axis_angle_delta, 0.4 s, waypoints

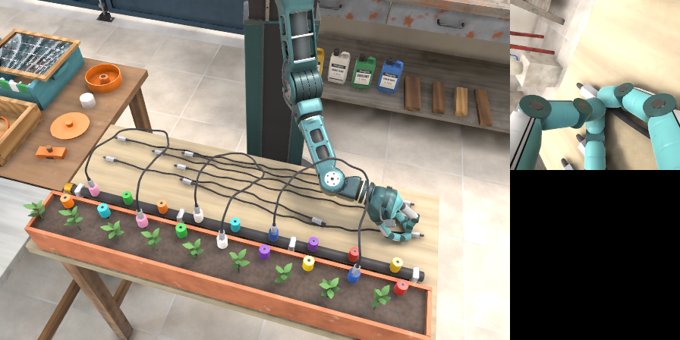R 527 320 18, 29 70 -65, -24 -60 -76, 0, tips 0 2 142, 10 6 150, -10 6 150. Base. Camera 1106 -78 982, -63 0 -78, 0 100 0

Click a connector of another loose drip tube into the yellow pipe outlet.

position: -2.3 -4.4 2.1; rotation: -0.01 0.00 1.00 0.5; gripper: 4.7; thumb: 0.0 2.0 -1.7; index: -4.2 -2.4 -4.9; middle: 4.2 -2.4 -4.9
base: 0.0 0.0 0.0
